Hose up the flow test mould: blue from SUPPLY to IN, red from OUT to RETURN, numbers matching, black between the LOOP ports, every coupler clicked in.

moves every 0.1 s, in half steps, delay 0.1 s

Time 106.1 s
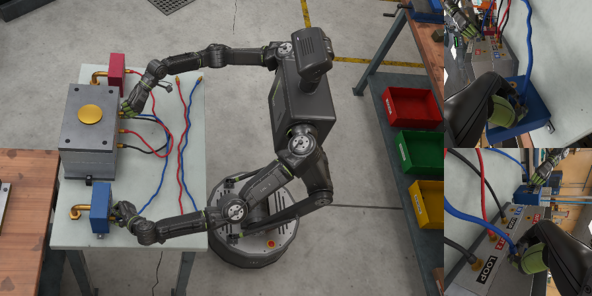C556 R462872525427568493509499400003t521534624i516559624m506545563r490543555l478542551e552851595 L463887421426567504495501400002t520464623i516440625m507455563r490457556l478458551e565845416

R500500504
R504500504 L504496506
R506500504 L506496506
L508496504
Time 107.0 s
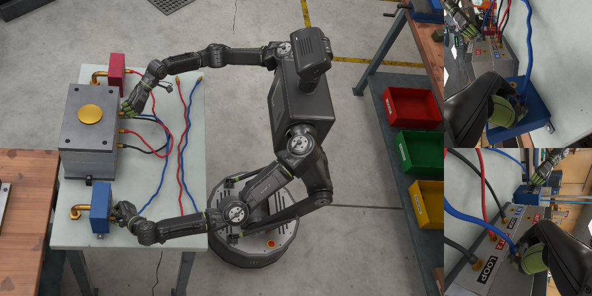C556 R462872525427568493509499400003t520535624i516559625m506545563r490543555l478542551e553851596 L463887421426567504495501400002t520464623i516440625m507455563r490457556l478458551e567846414

hold
Le493506512
L508496506e493512520
Le491512522
Le489512522
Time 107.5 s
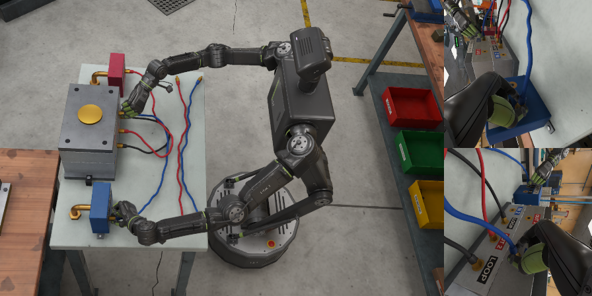C556 R462872525427568493509499400003t520535624i516559625m506545563r490543555l478542551e553851596 L463887421425567504495501400002t520464623i516440625m507455563r490457556l478458551e567849417

L508498506e489510522
Le489508524
Le487506525
Lt502468484i507532483e487506525
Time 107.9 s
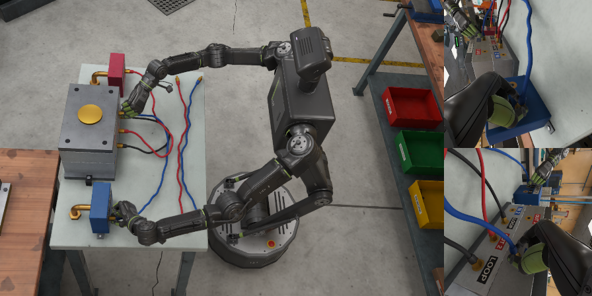C556 R462872525427568493509499400003t520535624i516559625m506545563r490543555l478542551e553851596 L463887421425566504495501400002t520464623i516440625m507455563r490457556l478458551e565851421

Le487504523
Le487502523
L508498506
hold
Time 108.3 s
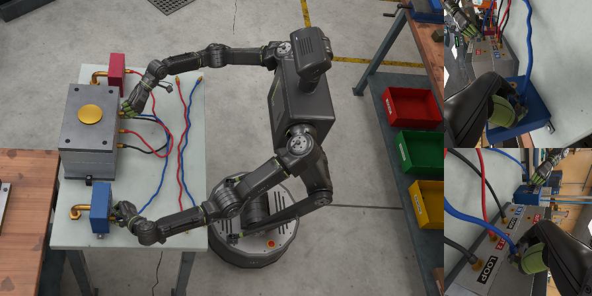C556 R462872525427568493509499400003t520535624i516559625m506545563r490543555l478542551e553851596 L463887421425566504495501400002t520464623i516440625m507455563r490457556l478458551e564853425

hold
R504498504t501520493i503482493 L504498506t501483493i503517493
R502498504t500501500i500499500 L502498506t500501500i500501500
Rt500498500i500502500 Lt500502500i500498500
R502494502t500496500i500504500 L506494506t500503500i500496500
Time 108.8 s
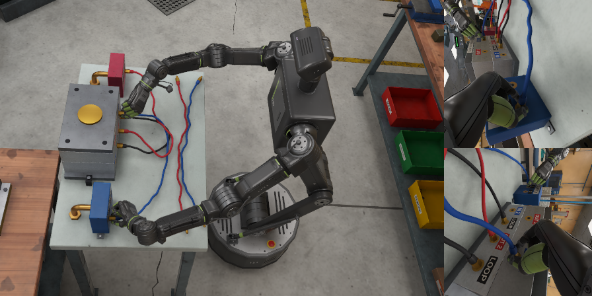C556 R462872525427568493509499400005t520533625i515561625m506546563r490543555l478542551e553851596 L463886421425566504495501400005t521467623i516439625m507455563r490457556l478458551e563852425

R512484503t499490500i500508500m500500502r500499502l500499501 L518478505t498507500i500492500m500500502r500501502l500501501
R526470503t497491500i500510500m500498506r500496504l501498505 L532460503500496500500t496508501i500494501m500502506r500502505l501502505
R538460512500506500500t496495500i499505500m500499504r500499505l500499504 L548454504500488500500t495506501m499501506r500501504l500501503
R545456520500510500500m500499508r500499503l501498504 L556454506502480500500t496503501m499500506r501503504l501502505
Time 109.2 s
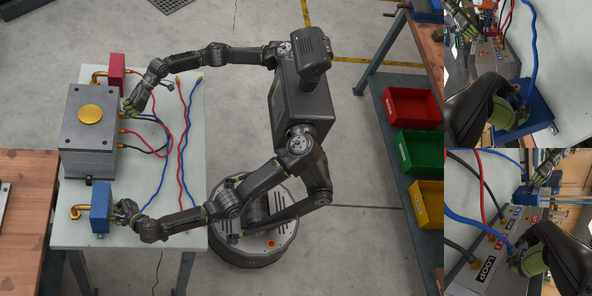C556 R465868526427568493508499400018t518524625i515570625m506544567r490541559l478540554e554850599 L467881422426567502497501400016t518475624i516432625m507456567r490458559l478459554e570860424

R547462530498518500500t498500500i500498500r500501504l501499504 L556466508502474500500t498500500i499499500m500500506r500502504
R544474540498524500500m500500502r500500504l501499504 L546480508500468500500m500501504l501501504
R540484548500528500500i500499500m500500502 L540490508500464500500m500501503r500500502l500500502e547550518
R534490550500530498500m500500502r500500502 L538492508502464500500r500500502
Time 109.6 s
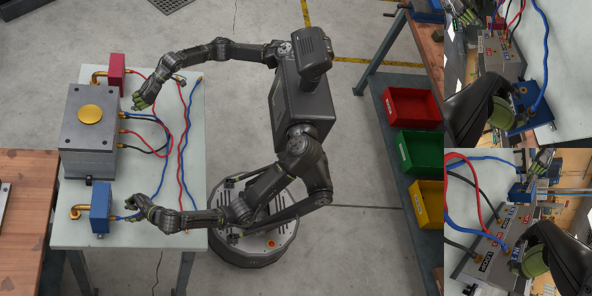C556 R475861533427568504493498400018t516524625i515570625m506544572r490541564l479539558e559851608 L478876422427567487518501402017t515476624i515430626m506457573r490460564l479461558e582873425

R532492549500530498500r500500502l500500501 L538494510502464500500l500500501
R534492548500530498500 L538494508500464500500
R534492548500530500500r500499501 L538494508500464500500r500499501
R532492549500530500500 L538494506500464500500
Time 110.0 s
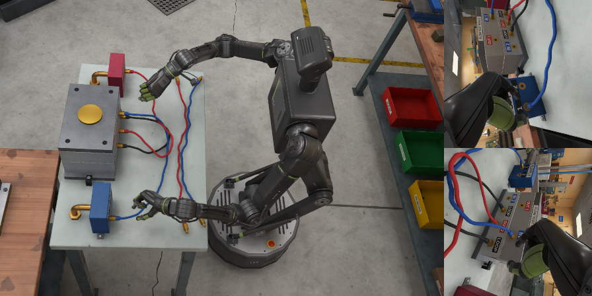C556 R482860544430569520471498404018t515524625i515570625m506543574r490541566l479539560e565853614 L487876423434568469544502410017t515476624i515430626m506457574r490460565l478461560e591880429

R532494549500530498500 L538494508500462498500
R532494549498530498500 L538494508500462498500
R532496547500530500500 L536494508500464500500
R532500547500530500500 L536494506500464500500
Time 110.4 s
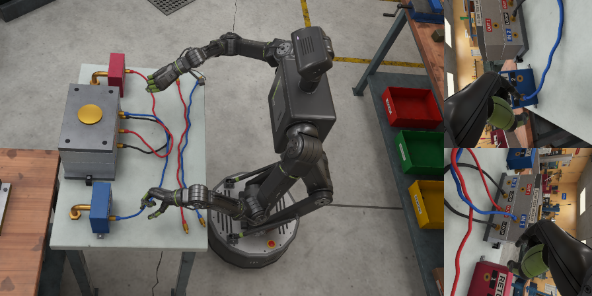C556 R488859556437570534450497413018t515524625i515570625m506543574r490540566l479539560e569854619 L495875424446569452568502426017t515476624i515430626m506457574r490460566l479461560e596886436

R532506545500530498500 L536494506500464498500
R530512543500530498500 L536496506500464498500e509512520
R528520543500530498500 L534498505500464500500e509510516
R528524543500530500500 L532498503500464500500e505506516
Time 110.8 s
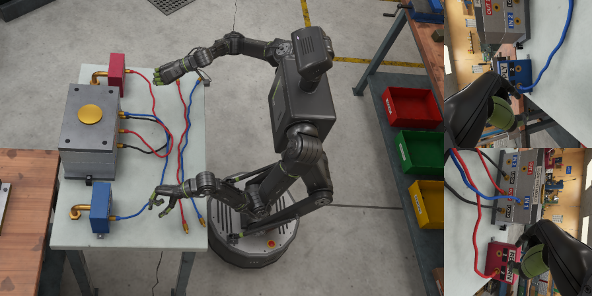C556 R495862566447571547432498427018t515524625i515570625m506543574r490540566l479539560e573856621 L503875425461570440585502447017t515476624i515430626m506457574r490460566l479461560e598889442

R528526543500530500500 L532498503500464498500e502502510
R528528541500530498500 L532496503500464498500e500500502
R528528543500530498500 L532498503500462500500e496498498
R528526543502530500500 L532496501500462500500e494496494
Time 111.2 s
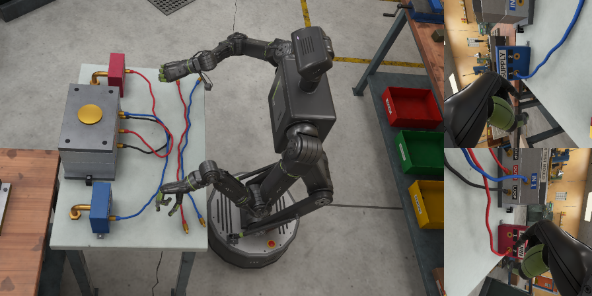C556 R501868576460572557417498444018t515524625i515570625m506543574r490540566l479539560e579858623 L510875425479570432596501472017t515476624i515430626m506457574r490460566l479461560e599889443

R528528545502530500500 L532496501500464500500e490494494
R530534545500530498500 L532498501500464498500e488496503
R530542547500528498500 L534508503500464498500e491502518
R530548547500526500500 L536518504502464498500
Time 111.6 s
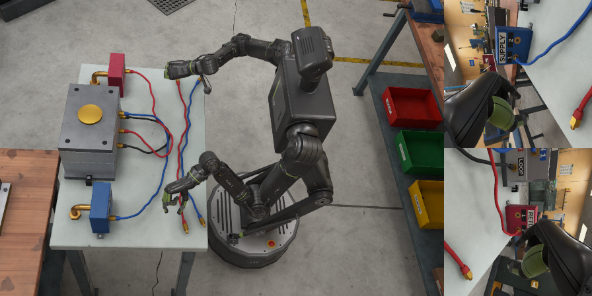C556 R508875587474572564407499464018t515524625i515570625m506543574r490540566l479539560e584860626 L518875425499571429600501500017t515476624i515430626m506457574r490460566l479461560e597889444

R528546543500520500500 L538532502502468498500
R522540535500516500500 L538544502500472500500
R517532525500510500500 L534546499500476500500
R513524515500506500500 L524538499500484498500
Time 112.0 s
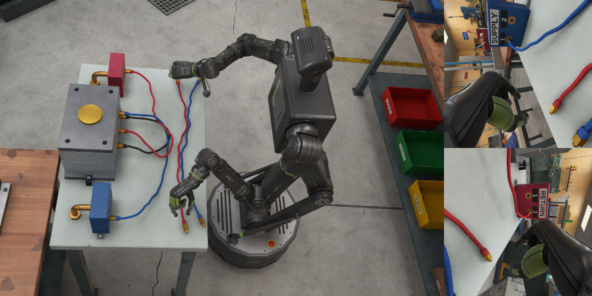C556 R513886596484572567403499477018t515524625i515570625m506543574r490540566l479539560e591862629 L526883426516571432597500523017t515476624i515430626m506457574r490460566l479461560e602891449

R508512508502504500500 L514522499500492498500
R504504504 L506508498
hold
hold
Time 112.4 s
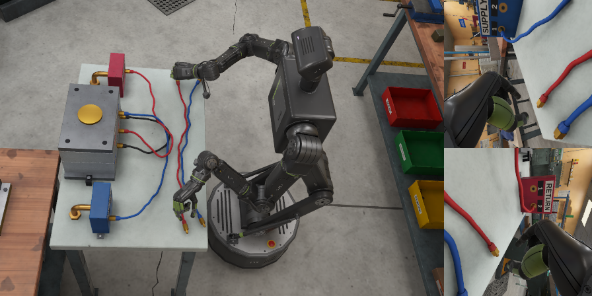C556 R514888598485572568402499480018t515524625i515570625m506543574r490540566l479539560e592862629 L528887426521571433596499529017t515476624i515430626m506457574r490460566l479461560e604892450

hold
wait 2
R502496494 L502500496
hold
L502500496
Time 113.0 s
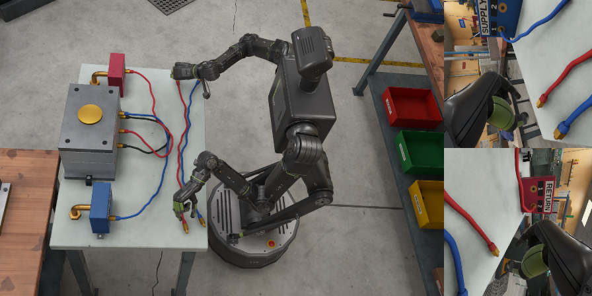C556 R514888597485572568402499479018t515524625i515570625m506543574r490540566l479539560e592862629 L528888426520571433596499528017t515476624i515430626m506457574r490460566l479461560e604892449

hold
hold
R500512504 L502512494
R500528508e506498504 L504528490500498502500
R502538508498500498500 L505538488e525502477
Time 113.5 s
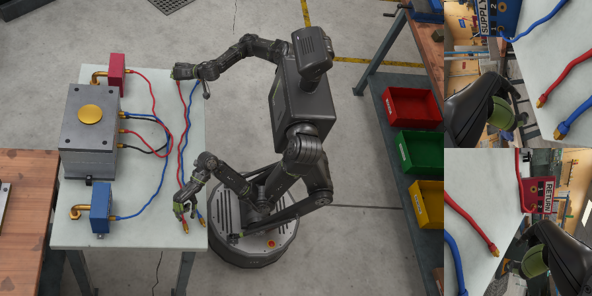C556 R514890598485572568402499480018t515524625i515570625m506543574r490540566l479539560e593862629 L529890425521571433596499529017t515476624i515430626m506457574r490460566l479461560e606892449

R502542508 L504542490e524498465
R502540504 L504540492e521498475
R502534500 L502534496
R502524498 L502526498
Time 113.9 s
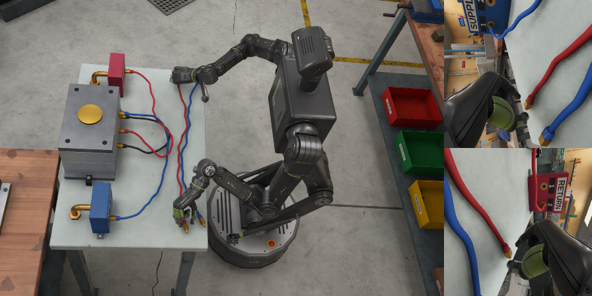C556 R514899599486573567402500480018t515524625i515570625m506543574r490540566l479539560e595863629 L529898423521571433596500530017t515476624i515430626m506457574r490460566l479461560e610892444

R502516500 L502518500
R502508500 L502508500
hold
hold
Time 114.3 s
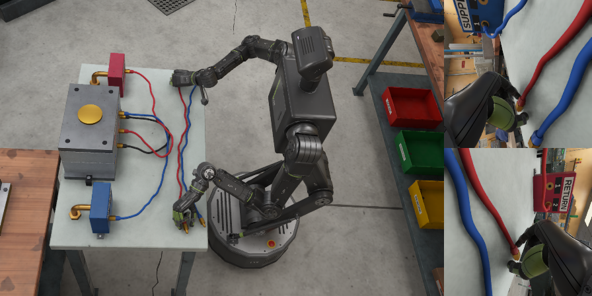C556 R514902599486573567402500480017t515524625i515570625m506543574r490540566l479539560e596864629 L529902423521571433595500530017t515476624i515430626m506457574r490460566l479461560e612892444

R502500498t501506499i501496499 Lt501496500i501506499
R502498498t502518495i502484496m500500498r500501498l500501498 Lt502484496i503517495m500499498r500500498l500500498
Rt503530489i504472490m500500497r500500497l501500497 Lt503471490i505529489m500500497r500500497l501500497
Rt504533485i505468485m500500497r500500497l501501497 L502498498t504466485i506533484m500500497r500500497
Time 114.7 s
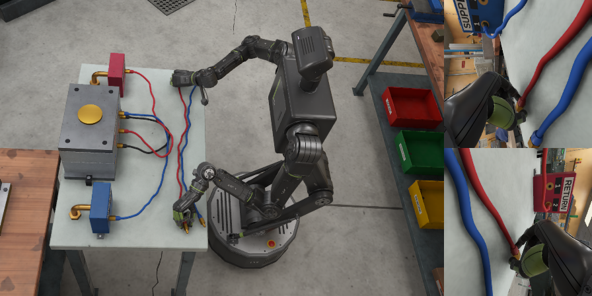C556 R514903599486573567402500480004t515533622i516562623m506543572r490541564l479539558e596864629 L529902423521571433596500530005t515467623i516439623m506456572r490460564l479461558e611892444

Rt503523491i504477491m500500497r500500497l501501497 Lt503473489i504527488m500500497r500500497l501499497
Rt502516495i503484495m500500497r500500497 Lt504470486i505528486m500500497r500500497
Rt501511497i501490497m500500497r500500497l500500498 Lt503476490i503521491m500500497r500500497l500500498
R502498500m500500497r500500497l500500498 Lm500500497r500500497l500500498
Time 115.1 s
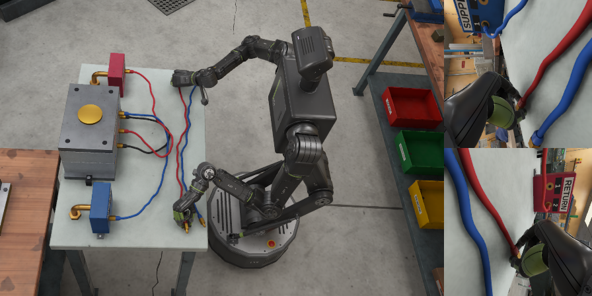C556 R514902599486573567402500480004t515533623i516561624m506543568r490540561l479540555e596864629 L529902423521571433596500530003t515467623i516441623m506457568r490460561l479460555e611892444

R502496500i502490497m500500497l500500498 L502496500t502483494i502515495m500500497l500500498
R500480500t501515495i502487496m500500497r500501497l500501498 L498474500500502500500t501489496i501509497m500500497r500499497l500499498
R496460500500498502500m500500497l500501498 L492450502500506502500m500500497l500499498
R484444495500490502500m500501498 L470436511500516502500t501489497m500499498
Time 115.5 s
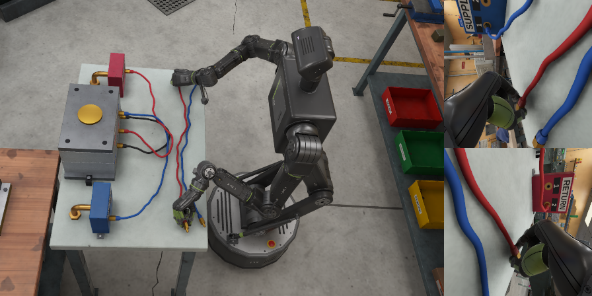C556 R513899599485573567402500479004t516533623i516561624m507544564r490541557l478541552e595863629 L528897424519571433596500527004t516467623i516440624m507456564r490459557l479459552e609892444

R470438493500482500500r499501499l500501499 L445434520502526500500t501486496i503514496m500499498r500499499l500499499
R456440492500476500500 L429436525500534500500
R450448492500472500500 L427442525500536500500t501483495i503516495m500499499r499499499
R452452490500470500500t501517495i503485495r500501499 L429446527500538500500t501479492i502519492r499499499
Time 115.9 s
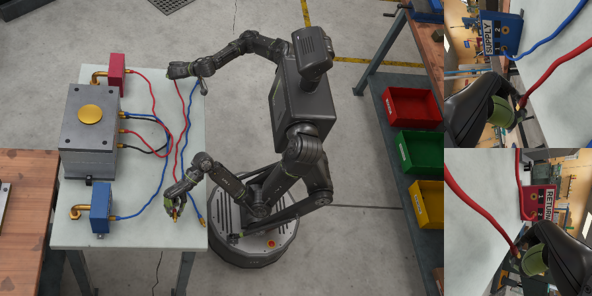C556 R504887597474573564407500463004t516533623i516561624m507544563r490542556l478542551e591857631 L513883429503571430600500505005t516468623i517440624m507455562r490458556l478458551e597888443

R456456490500468502500t501520493i503481493 L435450529502538500500t502475490i503523490
R462464488500468502500t502524491i504477491 L446458534502538502500t503472488i504526488
R468472489500470500500t503527488i505474488r500501500 L458468538500538502500t503469486i506529486r500499500
R475480487500470500500t503530486i505471486 L468480545500538500500t504466483i507531483
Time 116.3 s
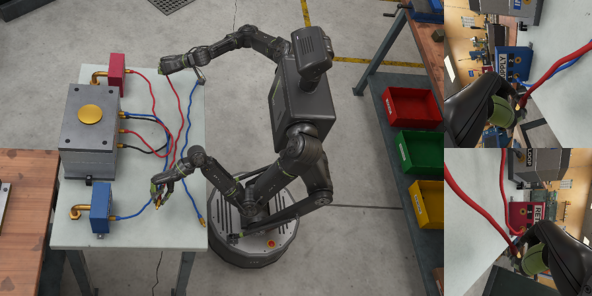C556 R494879595460572556418500442003t516534623i516560624m507544563r490543556l478542551e588852634 L500874437483571432597500476004t516467623i516441624m507455562r490457556l478458551e588884441

R477486485498470502500t504534483i506468483 L476486549502536500500
R479492485498470502500 L482490553502536500500t503467485i506530485
R483494483500468500500t502527488i504475488m500501499r500500499 L482490553502538502500t502475490i505524490r500499499l500499499
R483494485500468500500t502526488 L482490551500538502500t501483494i503516494m500500499r500499498
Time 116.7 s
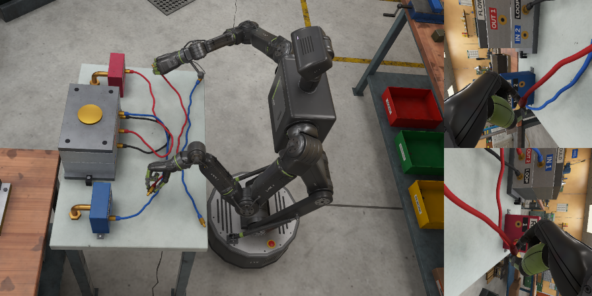C556 R489878591447572545434499425003t516535623i516560624m507545563r490543556l478542551e588848635 L494872448465571439587500450004t516466623i516441624m507455562r490457556l478458551e586882440

R481492485500470500500t502523491i504478491 L482490549500536500500i503517493r500500499
R481492483500470500500t502527488i504475488 L480490551502536500500t501478492i504521491m500500501
R481494483500470500500t501520492i500481492l500500499 L480490551502538500500t502474490i505524489m500500501l501501500
R481494485500470500500t502515494i498485494 L480490549500538500500t502470487i505527487
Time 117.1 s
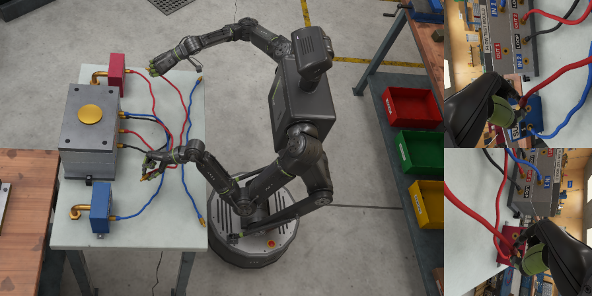C556 R484877587439572533452499412003t515534623i516560624m507545562r490543555l478542551e586845636 L489870461449571451569500428004t516467624i516441624m507455562r490457555l478458550e582880439

R481492485500468500500 L480490549500538500500t503467485i506530485
R481492485500468502500t502516494 L480490549502538500500t504464482i507533482
R481492485498470502500l501500501 L480490551502538500500l500500501
R479498483500470500500t501515495i502487495 L480490549502536500500t504465482
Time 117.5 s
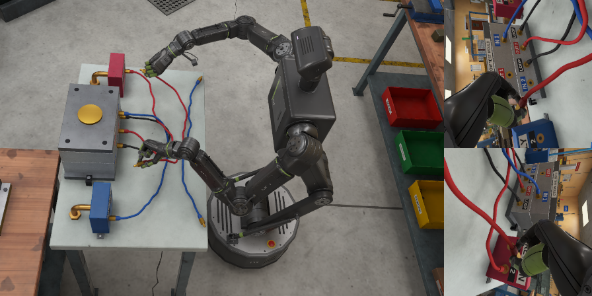C556 R479876584432571517474498404004t516534623i516560624m507545562r490543555l478542550e582843635 L483868472437571467546500411003t515466624i516441624m507455562r490457555l478458550e577876438

R475506483500468500500i502487496 L478492549502536500500
R467524483500470500500 L472496549502538502500
R463542484500474500500 L466504551500538502500
R465546486500478502500t501516495i503485495 L460512544500534500500
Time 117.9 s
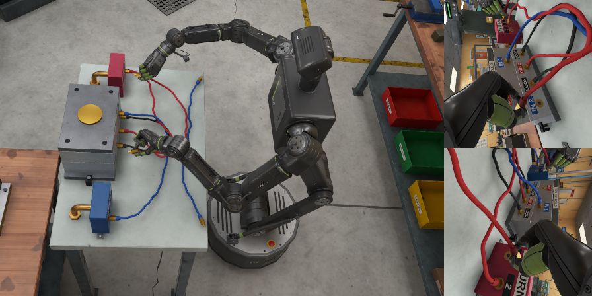C556 R471881580430572502495498400004t516534623i516561625m507545562r490543555l478542551e575847628 L477868485430570486520500402003t515466624i516441624m507455562r490457555l478458551e571871440

R470542491500484502500 L458516536500528500500
R480532493502490500500 L467514529500520500500
R488520493502494500500 L477510519500514500500
R496508496 L492504508502508500500t503468485i506531484
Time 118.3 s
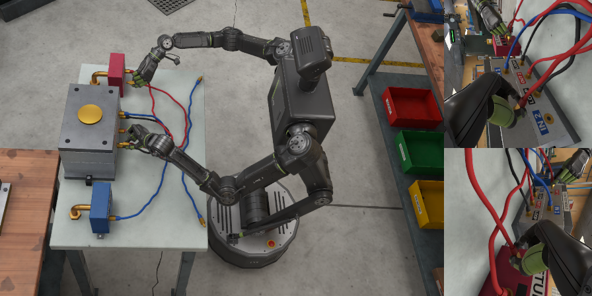C556 R466889579430571496504499400004t516534624i517561625m507545562r490543555l478542551e569851621 L468871492429571497504500400003t515466623i516441624m507455562r490457555l478458551e565866443

L500498502t502476490i505524489l500500499
Lt500484494i503517494m500500499r500499499
Lt500485495i503516495
Lm499500500r499500500
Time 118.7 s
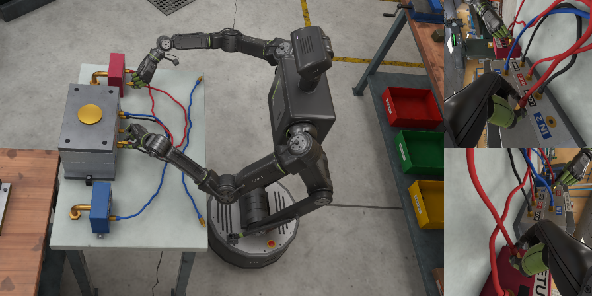C556 R465889579430571496504499400004t516534624i517561625m507545562r490543555l478542551e569851621 L468871492429571499502501400004t515467624i516440625m507455561r490456555l478458550e564865444

R500496500 L500500498m500500501r500500501l501500501
R498494500 L498500500
R496494498 L496498500
R494496498 L494498498
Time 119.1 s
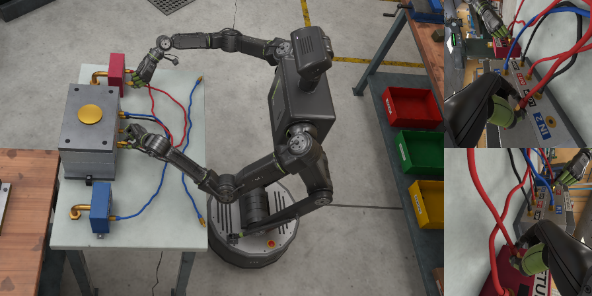C556 R465889579430571496504499400004t516534624i517561625m507545562r490543555l478542551e568851620 L467872493429571499502501400005t515468624i517441625m507455562r490456556l478458551e564865444

R492496498 L494498498e490488496
R492496498 L494496498e490484490
R494496498 L494496496t502483494i502515494e490484492
R496496498 L494498498e492488496
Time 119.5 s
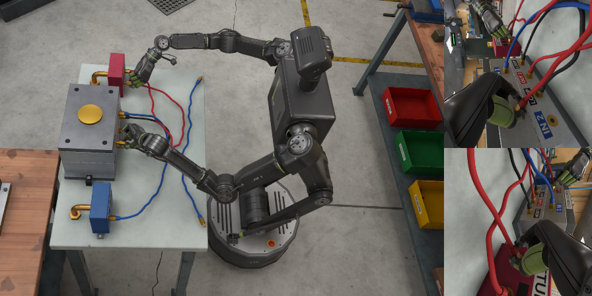C556 R462889579430571496504499400004t516534624i517561625m507545562r490543555l478542551e567850618 L465872492429571499502501400005t515468624i517441625m507455562r490456556l478458551e563863443

R496496498 L494498498e492490500
R494496498t501519493i502481493 L494496498
Rt502523491i503477491 Lt501479492i502518492r500501500
Rt502526489i504474489 Lt501475490i503522490
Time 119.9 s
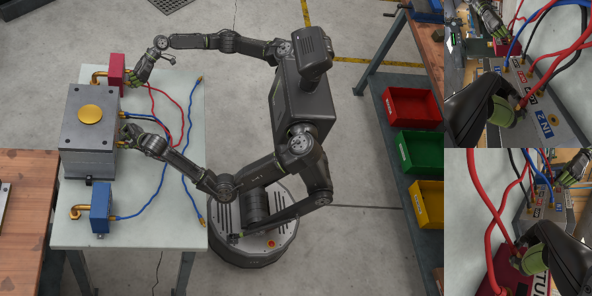C556 R462889579430571496504499400004t516534624i517561625m507545562r490543555l478542551e566850617 L464872493429571499502501400004t516468624i516441625m507455562r490456556l478458551e562861442

R496498500t502530486i504471486 Lt502472488i505525488
Rt503533484i504469483 Lt502469486i505528486
R498496500500500502500t503535482i506467482 L498498498t503466484i506532483
Lt503464482i507533481
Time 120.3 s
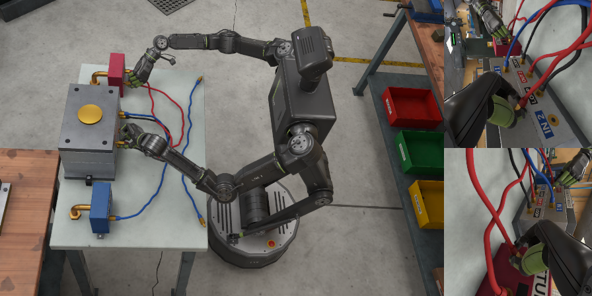C556 R462889579430571496504499400003t517535624i516560624m507545562r490543555l478542551e566850617 L464872493430571499502501400003t516467624i516441625m507455562r490457556l478458551e562861442

hold
R498496500500500500500
R498494500 L500494496500500498500
R498494500500498498500 L500494496500502496500
